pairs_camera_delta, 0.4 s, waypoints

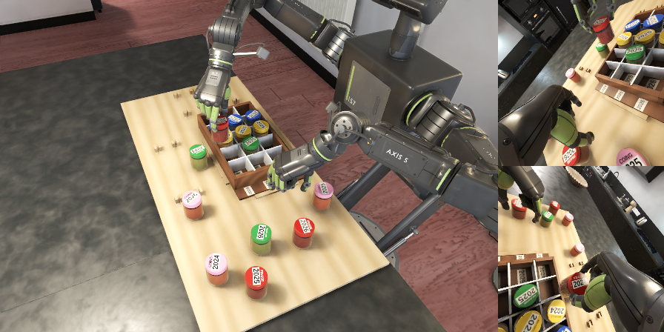R -78 -117 952, -1 71 71, -35 66 -67, 26, tips 15 18 124, 16 73 125, 6 45 63, -10 42 56, -22 42 51. L 93 48 862, -1 71 70, 100 4 -2, 39, tips 15 -10 124, 14 -84 126, 6 -44 74, -10 -40 66, -21 -39 59. Base. Camera 759, 0 -71 -70

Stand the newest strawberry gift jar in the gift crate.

R: position x=+53 y=+41 z=-32 rotation rx=+0.1 ry=+0.8 rz=+0.1 grip=-15 thumb thumb_x=+1 thumb_y=+17 thumb_z=-4 index index_x=+1 index_y=-17 index_z=-4 middle middle_x=+0 middle_y=+0 middle_z=+0 ring ring_x=-1 ring_y=+0 ring_z=-1 little little_x=+0 little_y=+0 little_z=+0 | L: position x=+31 y=+54 z=-48 rotation rx=+0.0 ry=+2.1 rz=+1.4 grip=-1 thumb thumb_x=+0 thumb_y=+0 thumb_z=+0 index index_x=+0 index_y=+0 index_z=+0 middle middle_x=+0 middle_y=+0 middle_z=-1 ring ring_x=+0 ring_y=+0 ring_z=+0 little little_x=+0 little_y=+0 little_z=-2 | base forward=+0 left=+0 turn_left=+0.0
